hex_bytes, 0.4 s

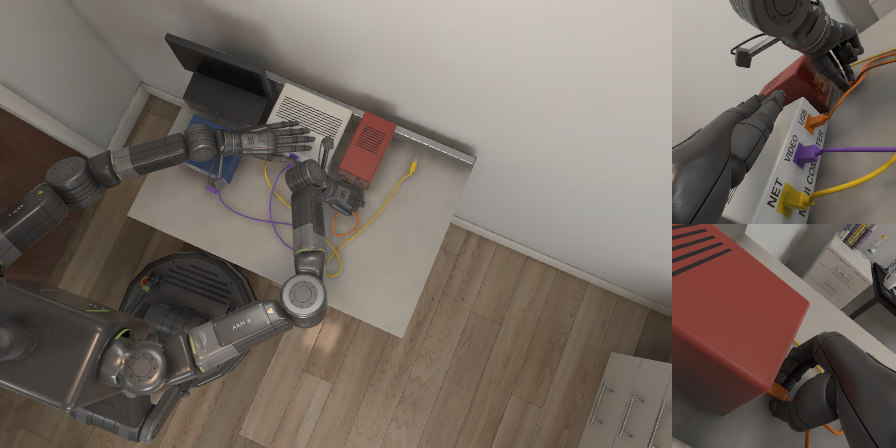R 34 1347 275, 3 100 8, 93 0 -36, 13, tips 14 31 124, 23 60 125, 6 58 125, -10 42 56, -22 42 51. L -149 1295 387, 41 91 13, -91 42 -7, 29, tips 55 -104 75, 26 -143 97, 4 -153 102, -18 -145 97, -40 -123 85. Base. Camera 1363, 0 99 15, 100 0 0

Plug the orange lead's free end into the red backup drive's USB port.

7ED7F78018057E576AFED8027E680380080080080680F80D800800800800800800800800800800800800B10800800800800800800800800800800800800800800800800800800
